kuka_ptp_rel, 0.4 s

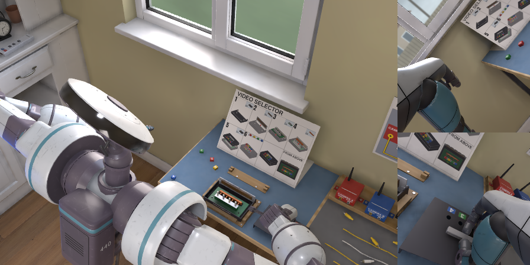R joints 50 65 -72 117 15 -57 78, 563 -298 28, 2 1 -100, 99 -10 2, 2, tips 24 40 133, 27 70 135, 8 54 93. L joints 29 87 -58 125 -24 -39 87, 533 432 127, 43 18 -88, -89 27 -37, 81, tips 21 11 153, 21 -127 153, 9 -54 93. Torso joints 534. Base. Camera -398 -633 1549, 56 43 -71, 60 -80 -1

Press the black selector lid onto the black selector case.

R: PTP_REL {A1 0.46, A2 0.51, A3 0.39, A4 1.24, A5 0.88, A6 -0.94, A7 -0.38}
R: GRIP(0.0)
R: SET_thumb({thumb_x 1.1, thumb_y 9.6, thumb_z -3.7})
R: SET_index({index_x 1.5, index_y -5.1, index_z -4.6})
R: SET_middle({middle_x 0.1, middle_y -0.4, middle_z -5.7})
L: GRIP(81.4)
